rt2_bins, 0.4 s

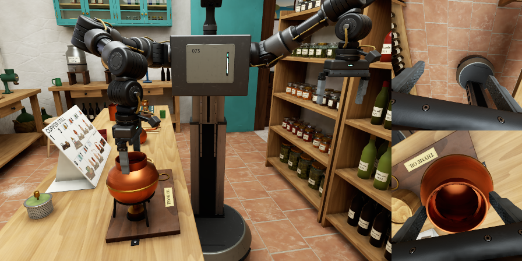R 584 -253 218, 0 -1 -100, 100 -2 0, 110. L 498 390 386, 0 0 -100, 0 -100 0, 110. Base. Camera 1243 -42 542, -95 -2 -33, -2 100 -1

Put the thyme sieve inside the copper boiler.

0 128 127 154 128 128 128 0 128 128 128 128 128 128 0 128 128 128
